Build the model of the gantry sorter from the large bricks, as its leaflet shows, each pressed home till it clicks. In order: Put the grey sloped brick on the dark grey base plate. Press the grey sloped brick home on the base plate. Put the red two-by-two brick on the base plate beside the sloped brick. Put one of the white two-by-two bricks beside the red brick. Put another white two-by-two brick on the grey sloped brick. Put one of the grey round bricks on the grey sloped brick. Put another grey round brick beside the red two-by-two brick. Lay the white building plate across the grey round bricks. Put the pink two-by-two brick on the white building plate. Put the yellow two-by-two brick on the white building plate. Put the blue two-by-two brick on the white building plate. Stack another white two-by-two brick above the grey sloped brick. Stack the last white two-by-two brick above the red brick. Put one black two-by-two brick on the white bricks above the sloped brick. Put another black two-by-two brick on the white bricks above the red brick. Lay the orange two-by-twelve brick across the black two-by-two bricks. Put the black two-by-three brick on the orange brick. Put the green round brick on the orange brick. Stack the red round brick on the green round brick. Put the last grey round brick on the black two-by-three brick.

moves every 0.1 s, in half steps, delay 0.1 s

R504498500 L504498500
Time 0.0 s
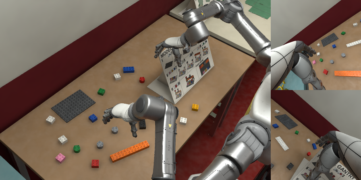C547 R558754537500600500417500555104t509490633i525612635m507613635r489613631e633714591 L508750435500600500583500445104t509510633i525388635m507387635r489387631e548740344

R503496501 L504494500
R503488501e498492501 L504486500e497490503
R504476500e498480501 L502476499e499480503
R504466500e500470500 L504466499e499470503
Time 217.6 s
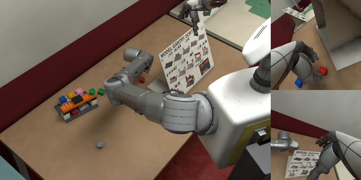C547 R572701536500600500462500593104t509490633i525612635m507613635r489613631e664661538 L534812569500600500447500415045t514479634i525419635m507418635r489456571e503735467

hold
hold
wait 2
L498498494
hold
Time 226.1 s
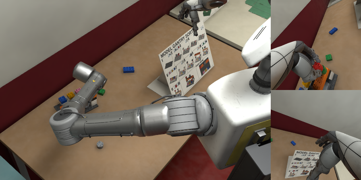C547 R572701536500600500462500593104t509490633i525612635m507613635r489613631e664661538 L468793523502600500500500400022t515470633i527434635m507430635r489454560e462723412

Lt505461482
Lt505461482
L504496499t505461482
Lt505461482
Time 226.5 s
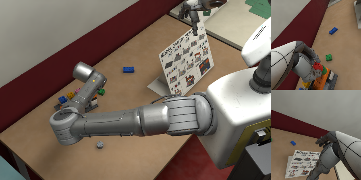C547 R571701536500600500462500593104t509490633i525612635m507613635r489613631e664661538 L468793524502600500500500400022t515470633i527434635m507430635r489454560e462723412

Lt505461482
Lt505461482
Lt505461482
Lt505461483
L505502497502492503500t505461483
L507508495506486505500t505461482
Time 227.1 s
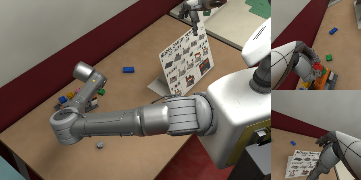C547 R572701536500600500462500593104t509490633i525612635m507613635r489613631e664661538 L468793524502600500501500400022t515470634i527434635m507430635r489454560e462724411

L508510497506490505500t505461482
L504508499t505461482
L503506498t505461482
L505504497t505461482
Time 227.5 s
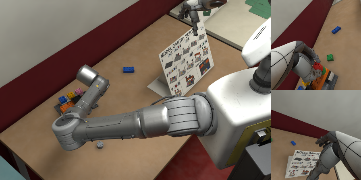C547 R572701536500600500462500593104t509490633i525612635m507613635r489613631e664661538 L468795524499600504507504400022t515470633i527434635m507430635r489454560e464728410

L504504499t505461483
L504504502t505461483
L500504500t505461482
L497504500t505461482
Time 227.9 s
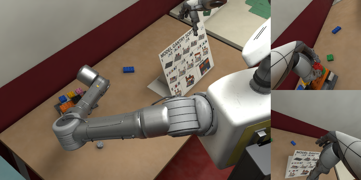C547 R572701536500600500462500593104t509490633i525612635m507613635r489613631e664661539 L469795524499600504507504400022t515470633i527434635m507430635r489454560e464728410

L498504494t505461482
L501504492t505461482
L504504492t505461483
L508504494t505461483
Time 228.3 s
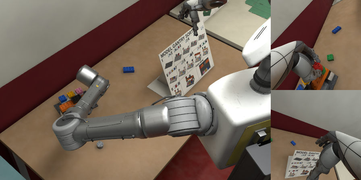C547 R572701536500600500462500593104t509490633i525612635m507613635r489613631e664661538 L468795524499600504507504400022t515469633i527433635m507430635r489454560e464728410

L509504499t505461483
L505504504t505461483
L500504503t505461482
L496504501t505461482
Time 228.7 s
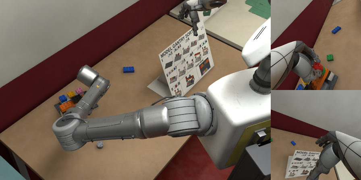C547 R572701536500600500462500593104t509490633i525612635m507613635r489613631e664661538 L469795524499600504507504400022t515470633i527434635m507430635r489454560e464728410

L498506497t505461482
L504508495t505461482
L505512494t505461482
L505516494t505461482
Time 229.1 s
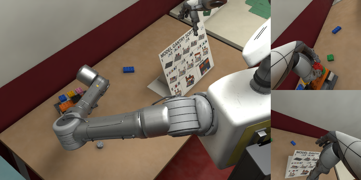C547 R572701536500600500462500593104t509490633i525612635m507613635r489613631e664661538 L468795524499600504507504400022t515469633i527433635m507430635r489454560e464729410

L504520495t505461483i495521492
L504520495t505461483
L505520494t505461483
Lt505461483i497522491
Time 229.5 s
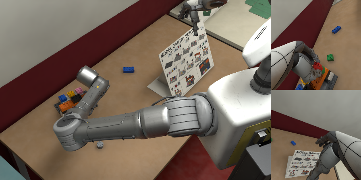C547 R572701536500600500462500593104t509490633i525612635m507613635r489613631e664661539 L468796524498600504507505400022t515469633i525433635m507430635r489454560e464729410

Lt505461482i497521491
L504520495t505461483i496520492
L505518494t503470489i496515495m499515494
L505512494t501489497i499505498m500505498
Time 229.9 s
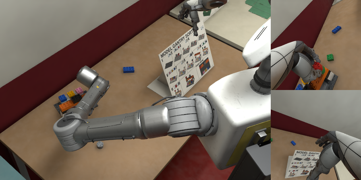C547 R572701536500600500462500593104t509490633i525612635m507613635r489613631e664661539 L468796524498600504507505400022t515469633i527433635m506429635r489454560e464729410

L504504495t500501500i501500500m501500500
L504502495m501500500
Li500499500m501500500
L504498495t500500499m499500500
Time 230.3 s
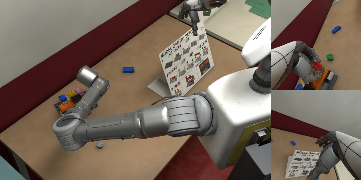C547 R571701536500600500462500593104t509490633i525612635m507613635r489613631e664661538 L468796524499600504507504400026t515472634i528432635m507427635r489454560e464729410

L504496495t500502500i500497500m500498500
L503490498t499506500i499492500m500494500r500501503
L503480498t499508501i499488500m500489500r500502506
L506466488500498500500i498491500r500503507
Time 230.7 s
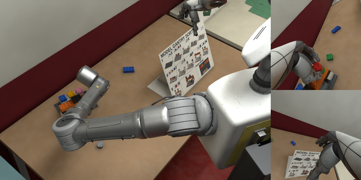C547 R572701536500600500462500593104t509490633i525612635m507613635r489613631e664661538 L469794523499600503507504400039t514477634i527423635m507421635r489455563e464728409

L509456471m500497500r500501506e484472482
L516458440499496498500m500502500r500500505
L520466412497492500500
L524480397497492500500
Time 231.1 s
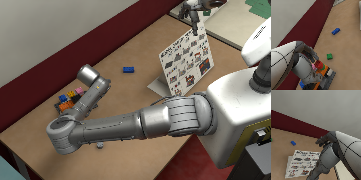C547 R572701536500600500462500593104t509490633i525612635m507613635r489613631e664661538 L471786512499600503511503401045t514480634i526419635m506418635r489456571e460722398

L526490395499492498500t500499500
L528498394499492498500
L526504395497492500500
L524512397496492498500
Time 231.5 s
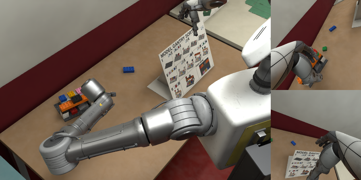C547 R572701536500600500462500593104t509490633i525612635m507613635r489613631e664661538 L476785489499600502517503401045t514480634i526419635m506419635r489456571e461718378

L524518397496492498500
L527530400497492500500e518486426
L523544405497492500500e526502430
L519566420499494498500e534528441
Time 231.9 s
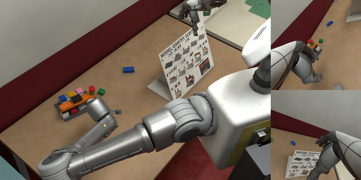C547 R572701536500600500462500593104t509490633i525612635m507613635r489613631e664661538 L480790470499600501522501402044t514479634i526419635m506419635r489456571e463715365

L516580440499496498500
L512582462497496500500
L506570481
L504548492
